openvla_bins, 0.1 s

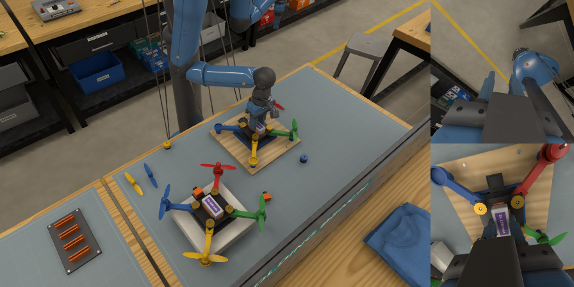R 163 -76 1128, 0 63 78, 80 -47 38, 31. L 327 -639 1541, 0 62 78, -20 77 -61, 33. Base. Camera 1720, 0 -62 -78

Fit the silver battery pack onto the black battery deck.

128 128 128 128 128 128 117 128 128 128 128 128 128 90 128 128 128
